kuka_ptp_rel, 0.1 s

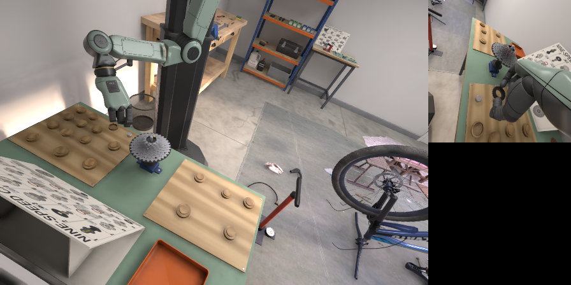R joints 79 7 92 38 -97 -85, 281 -380 94, 1 -1 -100, 98 20 1, 19, tips 23 29 129, 23 82 131, 8 53 81, -14 50 72. Torso joints 820. Base. Camera 900 -448 637, -56 48 -68, 43 87 26

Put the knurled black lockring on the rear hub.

PTP_REL {A1 -2.61, A2 1.12, A3 0.68, A4 0.20, A5 -2.36, A6 0.10}
GRIP(3.8)
SET_thumb({thumb_x -0.9, thumb_y 1.7, thumb_z 0.0})
SET_middle({middle_x 0.0, middle_y 1.0, middle_z -1.0})
SET_ring({ring_x 0.0, ring_y 0.3, ring_z -1.9})
